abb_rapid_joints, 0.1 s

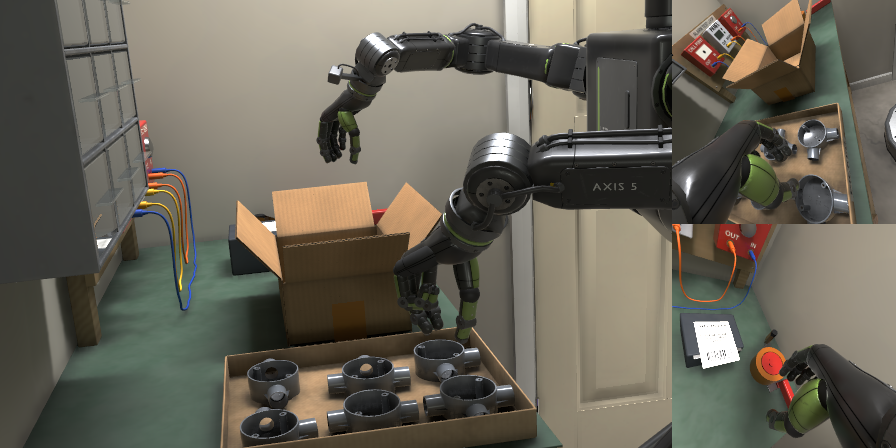R joints 106 59 -99 104 62 -92 88, 521 -355 196, -1 1 -100, 70 -71 -1, 50, tips 15 14 124, 21 79 125, 4 79 125, -12 80 122, -28 82 109. L joints 57 81 -59 104 107 -59 -38, 432 347 100, -1 -1 -100, -59 81 0, 32, tips 15 -23 124, 24 -70 125, 6 -70 125, -10 -40 66, -21 -39 60. Torso joints 370. Base. Camera 559 1201 450, -1 -97 -24, -100 3 -8
T_ROB_R: MoveAbsJ [106.0,59.3,-98.7,103.9,62.5,-92.2,88.1], vmax, fine, tool0;
T_ROB_R: g_MoveTo 49.7;
T_ROB_R: Set_thumb [15.2,14.5,124.2];
T_ROB_R: Set_index [21.0,79.0,125.3];
T_ROB_R: Set_middle [4.1,79.4,125.0];
T_ROB_R: Set_ring [-12.4,80.2,121.8];
T_ROB_R: Set_little [-27.6,81.9,109.1];
T_ROB_L: MoveAbsJ [56.9,80.7,-58.9,103.5,107.1,-59.4,-38.5], vmax, fine, tool0;
T_ROB_L: g_MoveTo 31.6;
T_ROB_L: Set_thumb [15.0,-23.4,124.1];
T_ROB_L: Set_index [23.7,-69.7,125.1];
T_ROB_L: Set_middle [6.4,-70.5,125.0];
T_ROB_L: Set_ring [-9.8,-40.0,65.6];
T_ROB_L: Set_little [-21.3,-39.2,60.1];
Set_torso [370.2];
Set_base [0.0,0.0,0.0];

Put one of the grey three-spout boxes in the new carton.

T_ROB_R: g_MoveTo 50.2;
T_ROB_R: Set_thumb [15.2,14.1,123.9];
T_ROB_R: Set_index [20.9,78.9,125.4];
T_ROB_R: Set_middle [4.1,79.9,125.5];
T_ROB_R: Set_little [-27.3,82.2,108.7];
T_ROB_L: MoveAbsJ [60.2,80.9,-63.6,103.1,108.0,-58.2,-40.0], vmax, fine, tool0;
T_ROB_L: g_MoveTo 31.5;
T_ROB_L: Set_thumb [15.1,-23.1,124.2];
T_ROB_L: Set_index [23.7,-69.3,125.1];
T_ROB_L: Set_middle [6.4,-70.6,125.0];
T_ROB_L: Set_ring [-9.8,-40.0,65.5];
T_ROB_L: Set_little [-21.4,-39.3,59.6];
Set_base [-0.1,0.2,0.0];
